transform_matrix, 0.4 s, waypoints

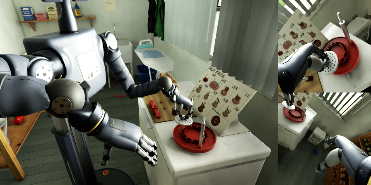R 430 -311 326, 0 0 -100, 87 50 0, 96, tips 15 -12 123, 21 106 124, 4 106 125, -13 107 122, -28 104 102. L 519 174 132, 0 0 -100, -92 -39 0, 3, tips 16 -36 124, 24 -53 125, 6 -56 126, -10 -43 56, -22 -42 51. Base. Camera 579 -576 667, -33 82 -46, 93 35 -5
right matrix: -0.496 0.868 -0.004 0.430 0.868 0.496 -0.001 -0.311 0.001 -0.004 -1.000 0.326; gripper: 0.096; thumb: 0.015 -0.012 0.123; index: 0.021 0.106 0.124; middle: 0.004 0.106 0.125; ring: -0.013 0.107 0.122; little: -0.028 0.104 0.102
left matrix: 0.390 -0.921 0.001 0.519 -0.921 -0.390 0.001 0.174 -0.001 -0.002 -1.000 0.132; gripper: 0.003; thumb: 0.016 -0.036 0.124; index: 0.024 -0.053 0.125; middle: 0.006 -0.056 0.126; ring: -0.010 -0.043 0.056; little: -0.022 -0.042 0.051
base: 0.000 0.000 0.000

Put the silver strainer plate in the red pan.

right matrix: -0.496 0.868 -0.004 0.430 0.868 0.496 -0.001 -0.311 0.002 -0.004 -1.000 0.326
left matrix: 0.371 -0.929 0.010 0.577 -0.929 -0.371 -0.004 0.164 0.007 -0.008 -1.000 0.092; gripper: 0.000; thumb: 0.017 -0.055 0.117; index: 0.022 -0.046 0.122; middle: 0.005 -0.045 0.120; little: -0.021 -0.042 0.051
